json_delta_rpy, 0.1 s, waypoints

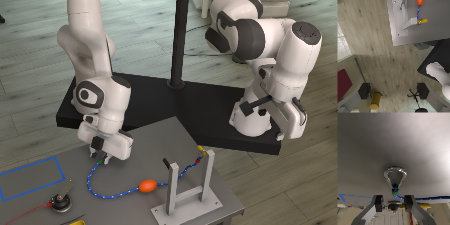R 521 -197 28, 44 -19 -88, 39 92 0, 36. L 628 311 384, 2 -7 -100, -89 -45 1, 80. Camera 1497 105 1170, -74 -6 -67, -13 99 6

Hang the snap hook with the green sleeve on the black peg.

{"right": {"position": {"x": 3.1, "y": -1.5, "z": -12.5}, "rotation": {"roll": 0.5, "pitch": 0.0, "yaw": 0.0}, "grip": 0.00}, "left": {"position": {"x": -0.2, "y": 0.5, "z": -0.1}}}
